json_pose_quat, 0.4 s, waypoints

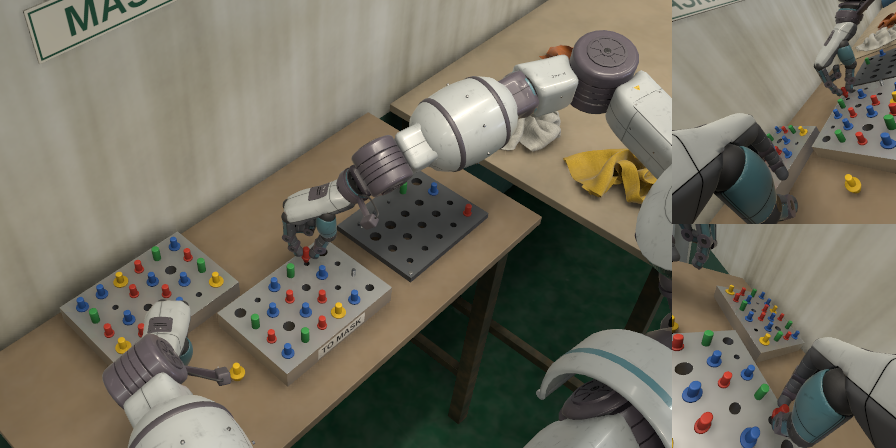R 740 247 901, 4 4 -100, 75 66 6, 0, tips 21 43 153, 24 72 155, 9 55 83. L 648 567 944, 20 -12 -97, -84 49 -23, 11, tips 21 -36 153, 23 -80 155, 9 -54 93. Base. Camera -91 840 2031, 54 -43 -72, -61 -79 1
{"right": {"position": [0.740, 0.247, 0.901], "rotation": [0.011, 0.413, 0.910, 0.029], "gripper": 0.000, "thumb": [0.021, 0.043, 0.153], "index": [0.024, 0.072, 0.155], "middle": [0.009, 0.055, 0.083]}, "left": {"position": [0.648, 0.567, 0.944], "rotation": [0.059, -0.495, 0.861, -0.101], "gripper": 0.011, "thumb": [0.021, -0.036, 0.153], "index": [0.023, -0.080, 0.155], "middle": [0.009, -0.054, 0.093]}, "base": [0.000, 0.000, 0.000]}

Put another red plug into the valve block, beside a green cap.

{"right": {"position": [0.740, 0.246, 0.887], "gripper": 0.001, "thumb": [0.022, 0.048, 0.152], "index": [0.025, 0.068, 0.153]}, "left": {"position": [0.649, 0.567, 0.944], "index": [0.023, -0.080, 0.154], "middle": [0.008, -0.054, 0.093]}}
